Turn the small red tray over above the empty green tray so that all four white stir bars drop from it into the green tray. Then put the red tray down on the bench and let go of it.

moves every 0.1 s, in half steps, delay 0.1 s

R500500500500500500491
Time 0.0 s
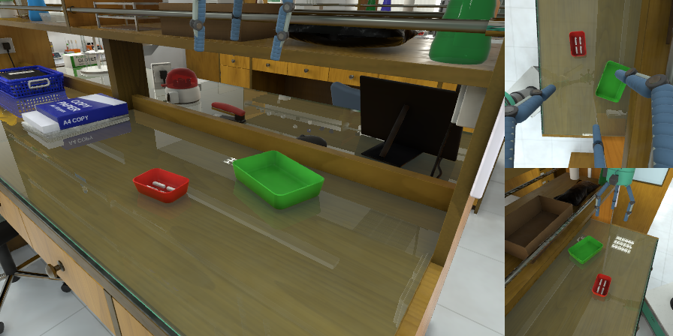C527 R492523403487599510491488599128e453414283

R496502501504506501500
R489510502508514503478
R478518501512524502500
R473528503516530503460
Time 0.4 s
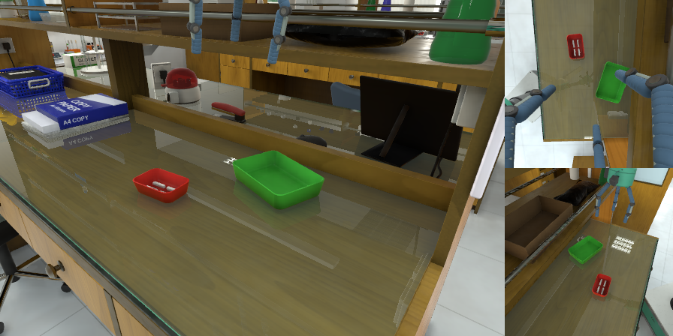C527 R490525404487598516500484599119e452413280

R465536502520536505500
R463544502521538506475
R458554500521542506500
R455558501524542504475
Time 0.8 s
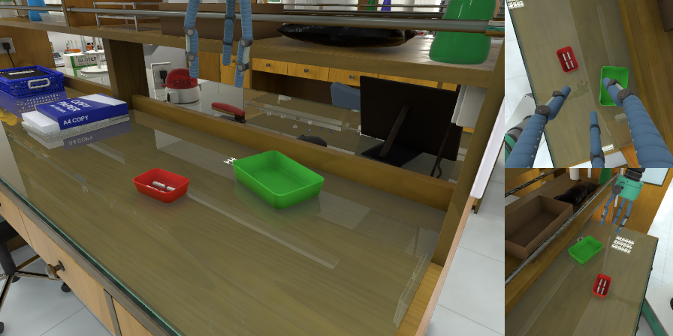C527 R482534404490594533527471592071e447411272

R455564501524542504500
R453570500523542506472
R453576500523544506500
R453578500523544506489
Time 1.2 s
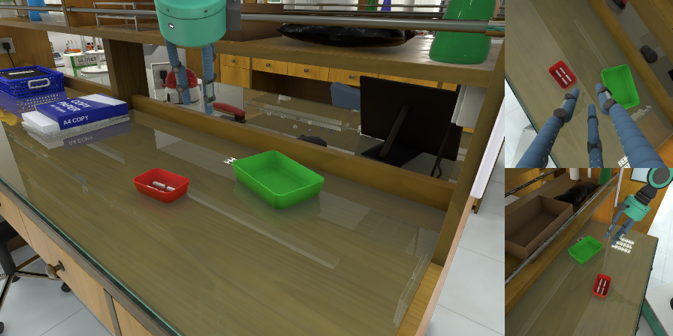C527 R473548405499587549554459574031e442410268

R455576501521540506500
R463578504520538505500
R464576506520536505500
R466576507520534505500
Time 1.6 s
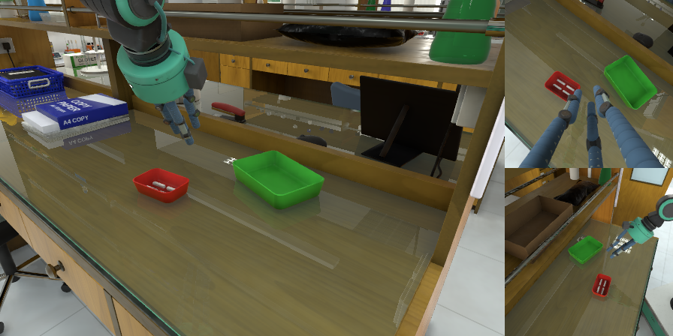C527 R465564405512579560573452550029e438413275

R472574507518534504500
R480568510516530503500e482528568
R485558512514526503500
R494544511510518501500
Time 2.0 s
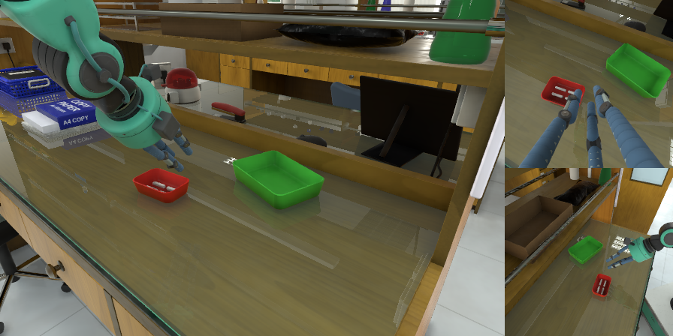C527 R461578407523573564582450527029e435418288

R495532507506512500500
hold
R499504502502502501500
hold
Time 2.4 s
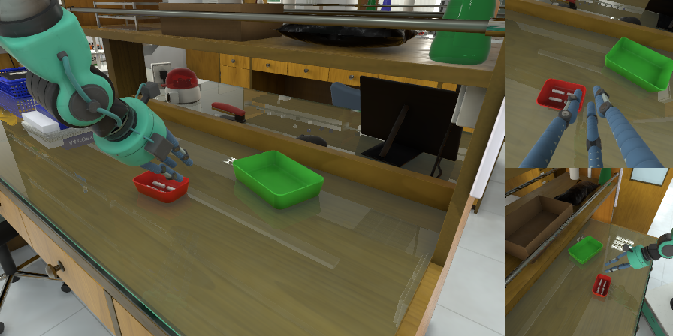C527 R460582408527571565584449521029e434421292

hold
R500514506
R502532513
R500548517
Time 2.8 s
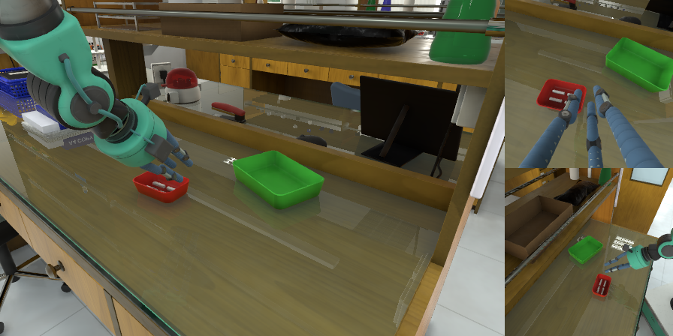C527 R460585410527571565584450521029e434423295

R500550517
R499546515
R499542515
R497530508
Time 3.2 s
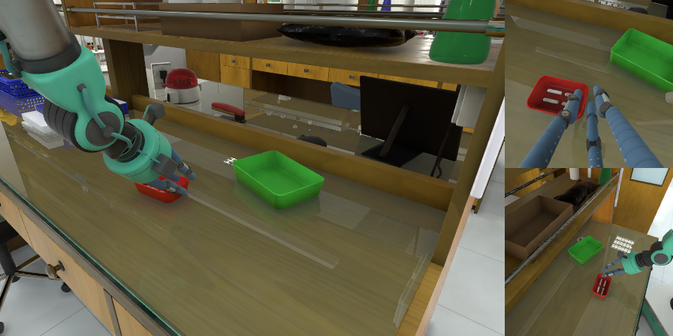C527 R460595413527571565584450521029e435430303

R499520504
R499510504
hold
R500500500500500500471
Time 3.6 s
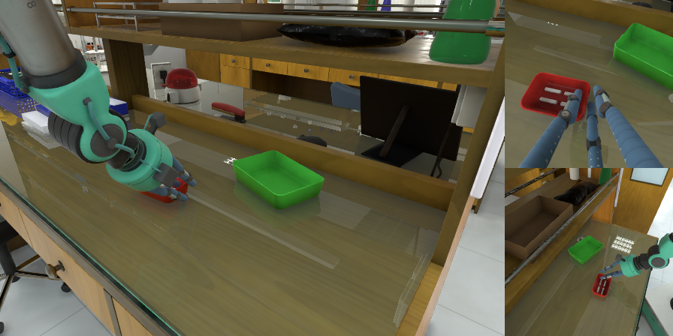C527 R460597414527571565584449521029e435432305

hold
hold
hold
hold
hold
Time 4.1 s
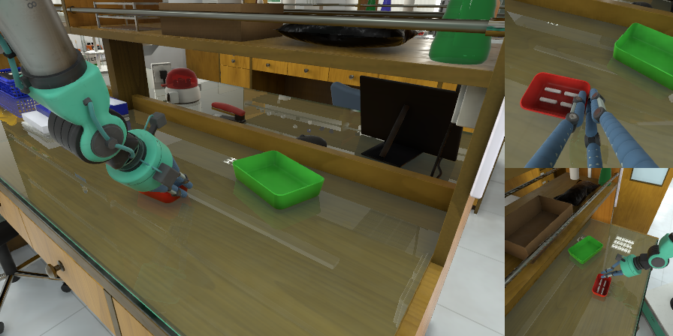C527 R460598414527571565584450521008e435432305

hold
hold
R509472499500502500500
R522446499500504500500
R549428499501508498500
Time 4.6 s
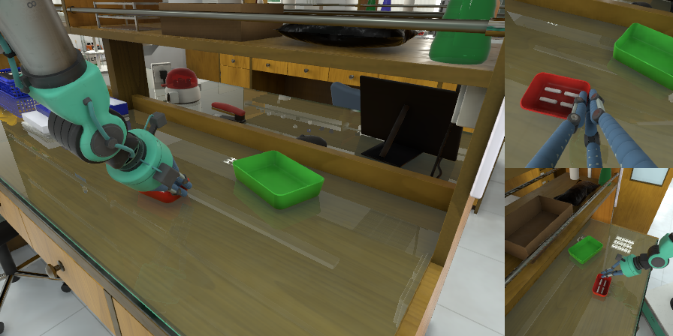C527 R461594414527571565584449520007e435429302

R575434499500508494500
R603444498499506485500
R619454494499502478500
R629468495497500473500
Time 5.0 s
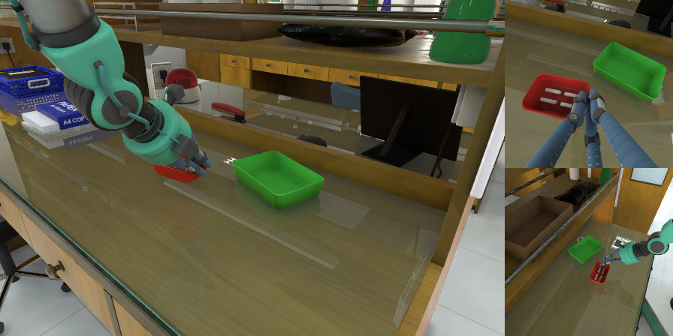C527 R478582413534569564581444517010e441424296

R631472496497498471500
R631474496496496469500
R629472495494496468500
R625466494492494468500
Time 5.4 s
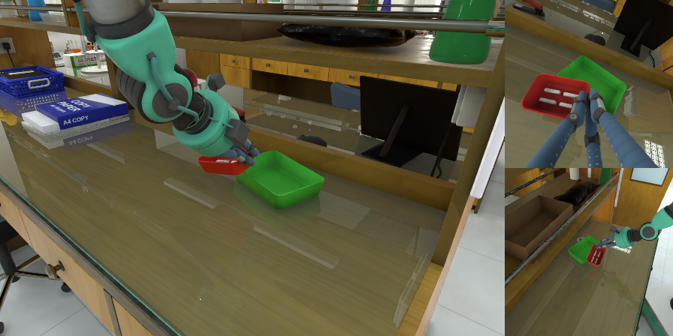C527 R504576412545563563568430521010e451424296

R616462497492494468500
R599460497491494471500
R577460498492494476500
R554464498494494481500
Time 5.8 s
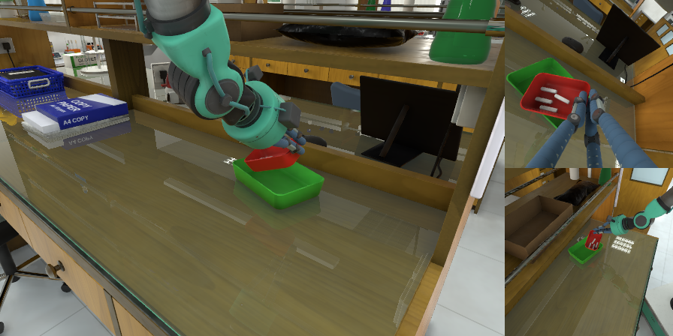C527 R527568411554557562551419529007e457424294

R535474498497496486500
R516486502
hold
hold
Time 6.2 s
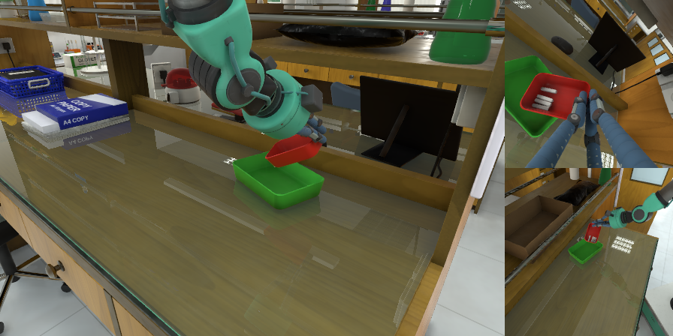C527 R533564411557554562544416532007e459424293

hold
R500496511496494488500
R500496523491488478500
R498496535488484468500
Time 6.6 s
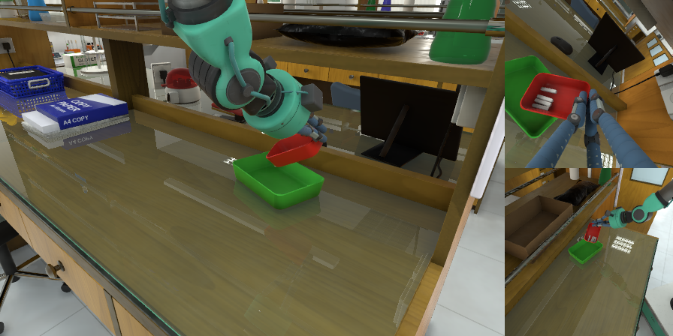C527 R533564412558552562539415535007e459425295

R495494538484482460500
R492492542483480453500
R486490544480480450500
R483490543479482452500
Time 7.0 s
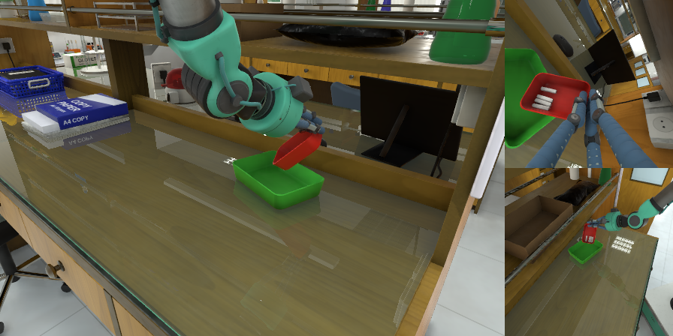C527 R532563420564542565508413548007e457430303

R478490537478484454500
R477492530479486457500
R475494527480488461500
R474496525481490464500
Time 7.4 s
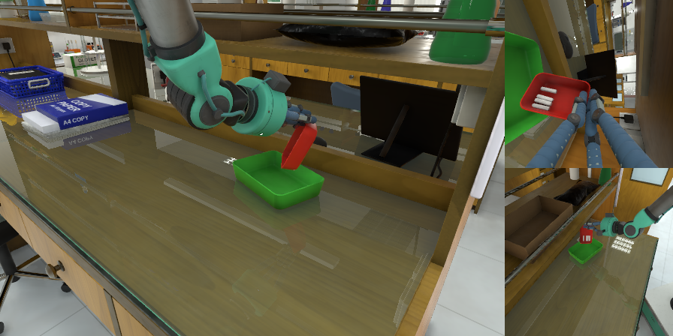C527 R528561428568531566476424561007e454434309

R472496524480492465500
R471496522480492465500
R471496522480492465500
R472498520480494465500
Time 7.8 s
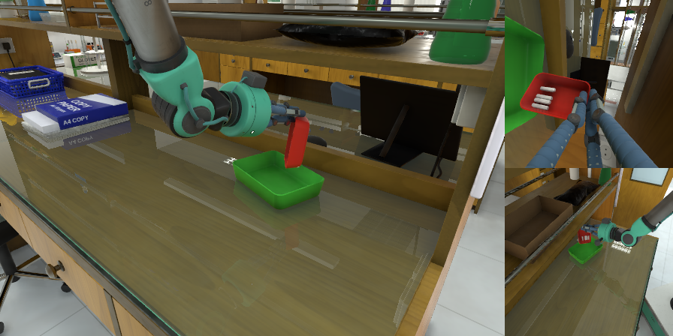C527 R522560433571523566455443568007e451438315

R472498520480496465500
R470498519480496465500
R470500519479496465500
R470502519479496465500
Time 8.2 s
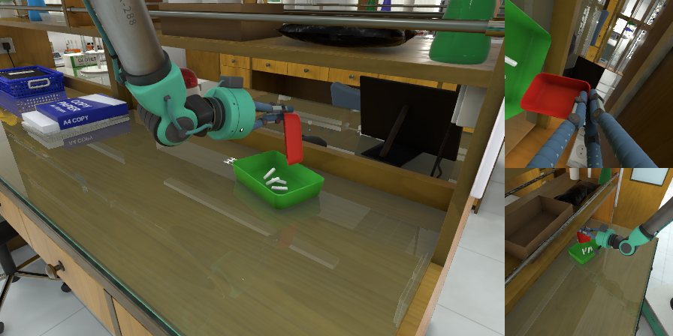C527 R516560437574515566441466573007e447442320

R470504519479498465500
R467504520476498462500
R465504521472500458500
R461504520469502457500
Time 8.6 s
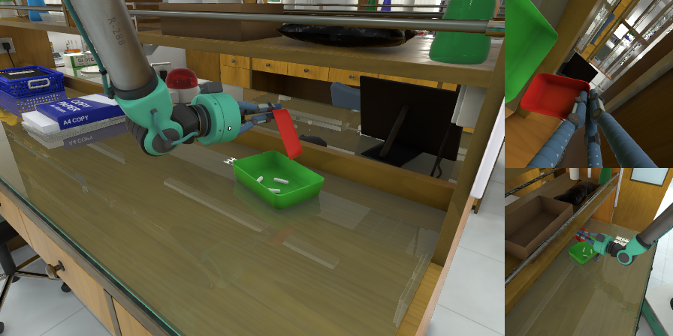C527 R510561441576507565435496576007e443448326

R458504521466502454500
R458500523464504453500
R458500521464506453500
R462496518468506459500
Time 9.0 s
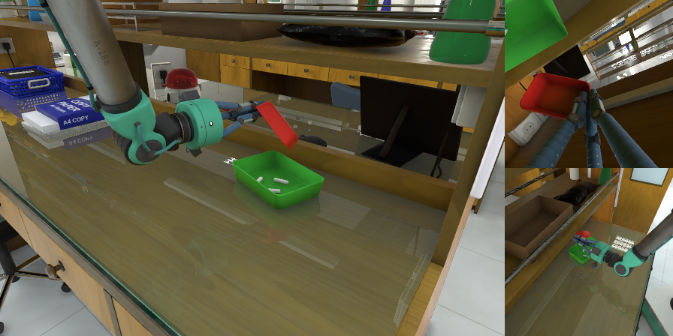C527 R501561445578498563442535573007e437455333

R465494515470506464500
R475494510478504473500
R480498508485504482500
R490498503493502491500
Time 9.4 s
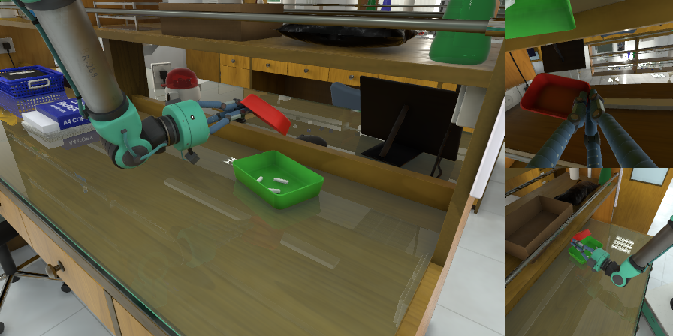C527 R495561448579492561456560566007e433459336

hold
R500500500
hold
R498500499499500502500
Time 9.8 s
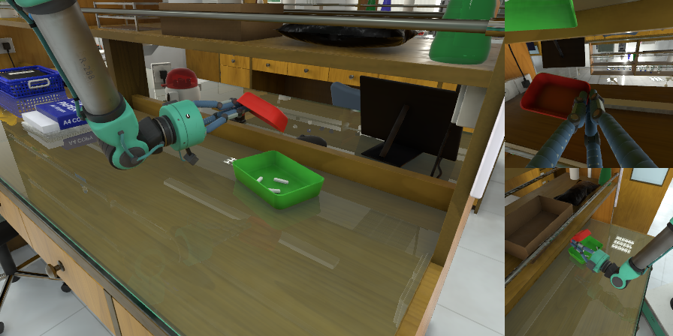C527 R494560449579491560458563565007e433459336

R498494495505498510500
R495490490513496522500
R495486485520494533500
R493486483524494540500
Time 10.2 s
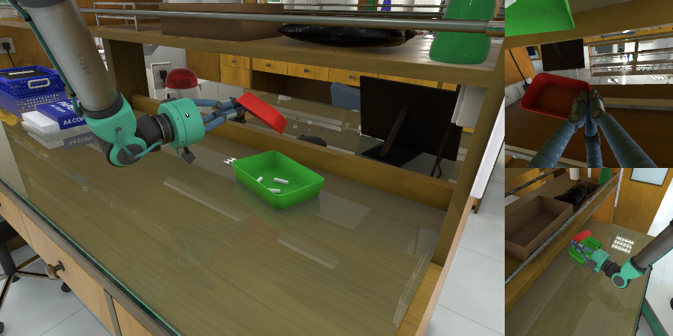C527 R493560447579495561450554568007e432454333

R491488478526494547500
R489490477529496551500
R489494477528498552500
R488498479528500552500
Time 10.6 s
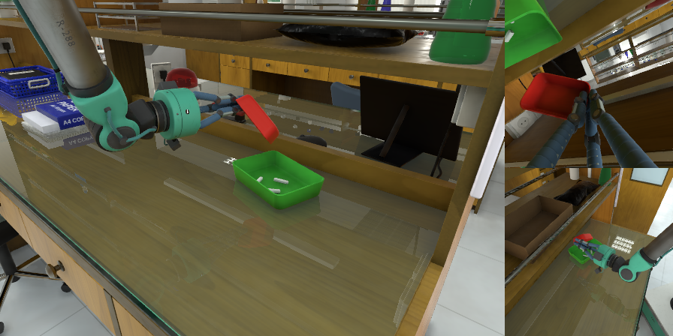C527 R491557443576508565435520573007e432443324

R489500477527502554500
R489504477527504554500
R489508477525506554500
R489510477526508552500
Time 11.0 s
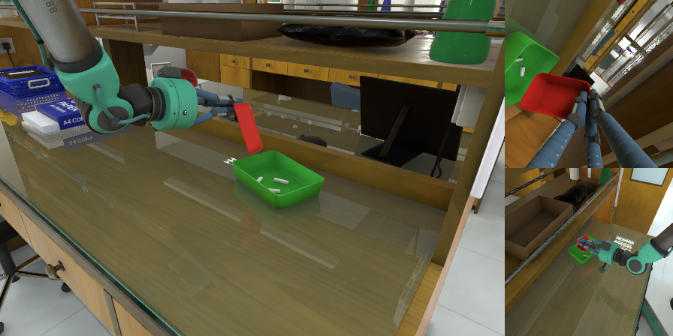C527 R489558438571523567436480574007e433435315

R487514476525512554500
R488516474524512553500
R487520476524514553500
R488522474524516553500
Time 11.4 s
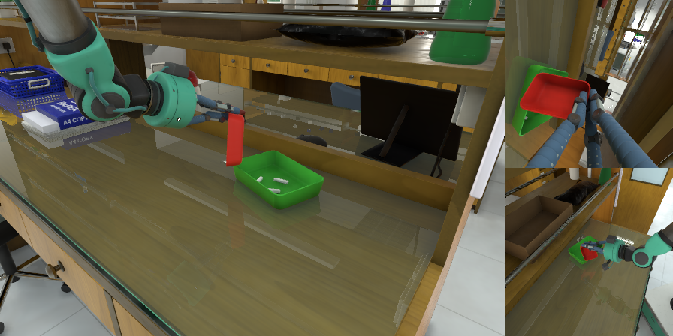C527 R486561434565537567456446572007e434430308

R487524476524518551500
R488526474522520550500
R490528475522522552500
R488530474520524552500
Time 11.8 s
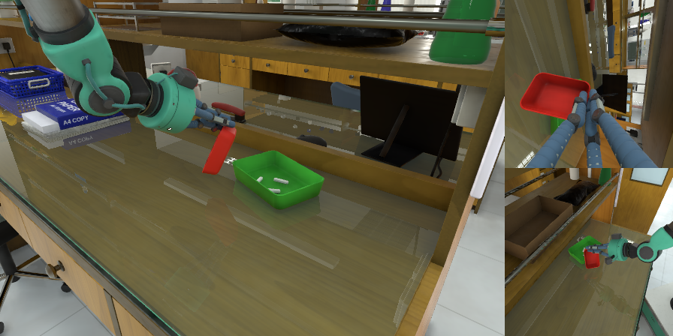C527 R484567428558548566489424564007e435428304

R488532474520524550500
R486534474520526550500
R488534474519528549500
R488534474519530549500
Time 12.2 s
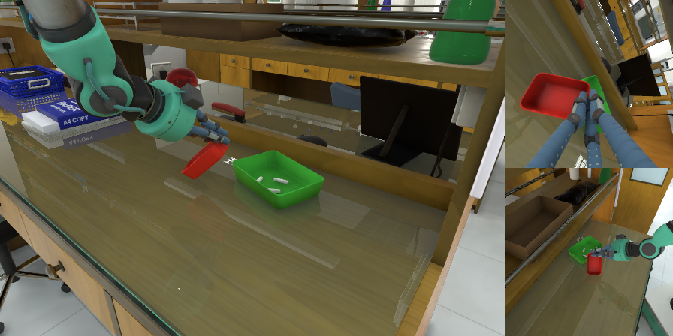C527 R481573423551557564529418550007e436428301

R488536474519530547500
R488538474519532547500
R488542474517532547500
R487546476518534545500
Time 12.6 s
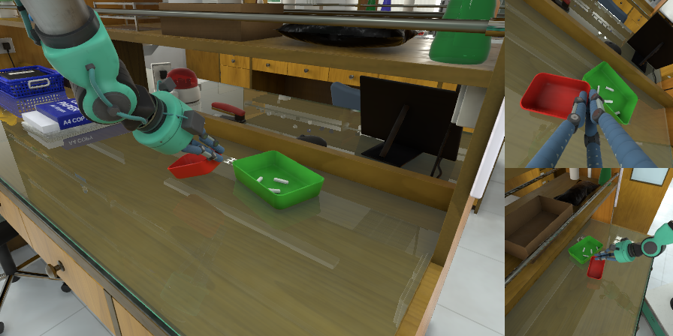C527 R479581418544565562564429529007e437429299

R489552477516530540500
R492554482514526533500
R497548490510516520500
R498540495505508510500
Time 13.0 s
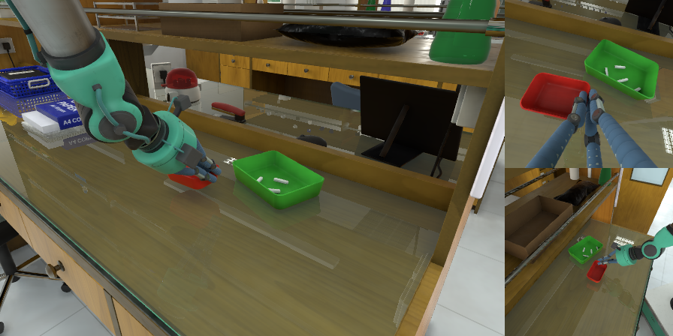C527 R477592414539569561584446507007e438435300

R499528497
R500520500
hold
hold
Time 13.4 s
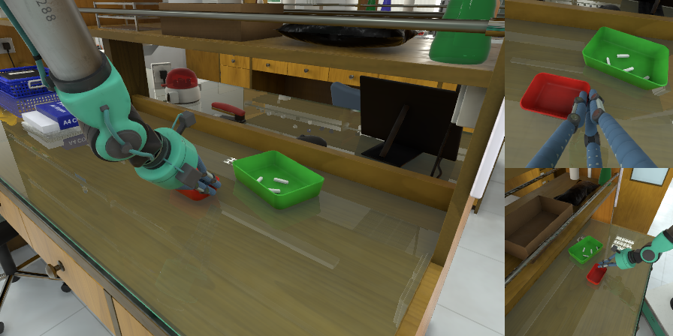C527 R477597414539569561585448504007e439438302

hold
R500500500500500500522
hold
hold
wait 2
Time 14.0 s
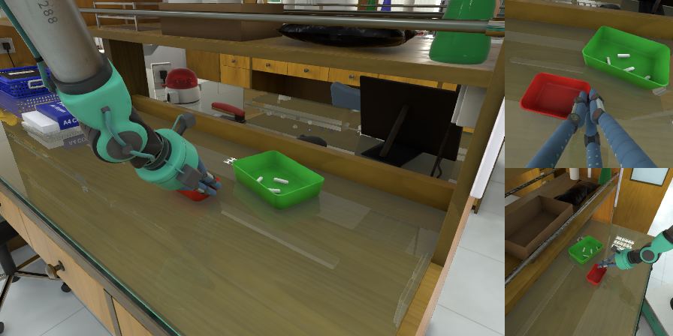C527 R477597414539569561585448505017e439438302

hold
R501498498
R499484496
R499466491500500500513
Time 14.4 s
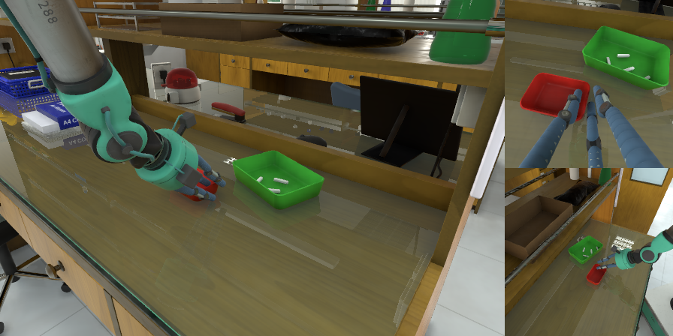C527 R477597414539569561585448505029e439437301

R497446484
R494434476500500500540
R487422464500502500540
R481416457500500500540
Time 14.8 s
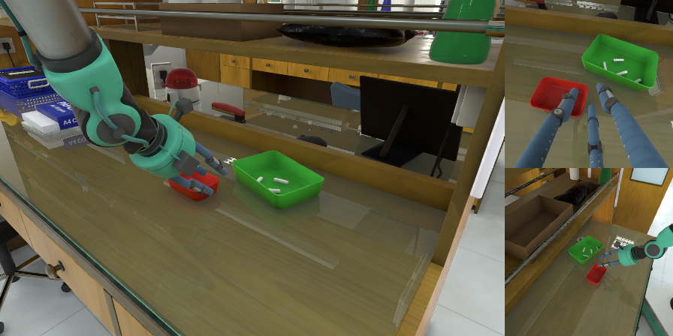C527 R476586410539569561585448505071e437428291

R478422454500500500524
R479434458
R483452471
R488468479
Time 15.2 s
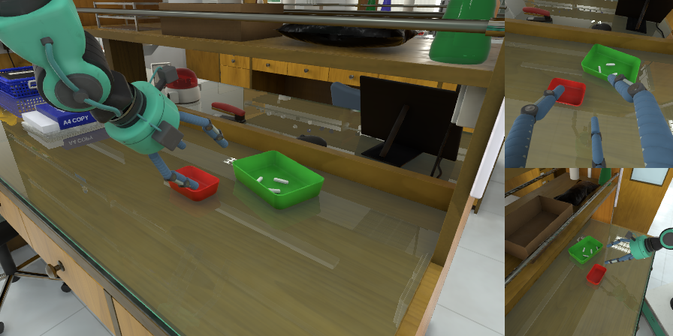C527 R471571401539569561585448504100e434418278

R493486489
R497494497
R500500500
hold
